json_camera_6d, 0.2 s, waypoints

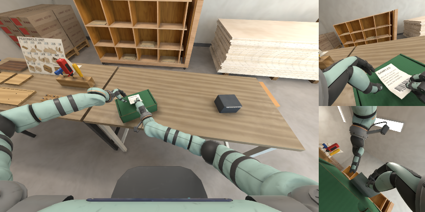R -139 -20 652, -38 -30 87, -22 -89 -40, 0, tips 13 37 103, 17 44 104, 4 44 106. L -216 -49 671, 51 40 76, 31 74 -59, 36, tips 13 -15 105, 17 -63 105, 3 -64 106. Base. Head 0 49. Camera 610, 0 -62 -78
{"right": {"position": [-0.139, -0.020, 0.652], "rotation": [-0.899, 0.341, -0.275, -0.216, -0.891, -0.400], "gripper": 0.000, "thumb": [0.013, 0.037, 0.103], "index": [0.017, 0.044, 0.104], "middle": [0.004, 0.044, 0.106]}, "left": {"position": [-0.216, -0.049, 0.671], "rotation": [0.806, -0.535, -0.255, 0.307, 0.745, -0.593], "gripper": 0.036, "thumb": [0.013, -0.015, 0.105], "index": [0.017, -0.063, 0.105], "middle": [0.003, -0.064, 0.106]}, "base": [0.000, 0.000, 0.000], "head": [0.001, 0.854]}

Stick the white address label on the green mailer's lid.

{"right": {"position": [-0.137, -0.009, 0.659], "rotation": [-0.899, 0.341, -0.275, -0.216, -0.891, -0.399], "gripper": 0.000, "thumb": [0.016, 0.063, 0.088], "index": [0.016, 0.023, 0.092], "middle": [0.004, 0.030, 0.098]}, "left": {"position": [-0.181, -0.049, 0.703], "rotation": [0.808, -0.530, -0.256, 0.304, 0.749, -0.589], "gripper": 0.035, "thumb": [0.013, -0.015, 0.105], "index": [0.017, -0.063, 0.105], "middle": [0.003, -0.064, 0.106]}, "base": [0.000, 0.000, 0.000], "head": [0.002, 0.854]}
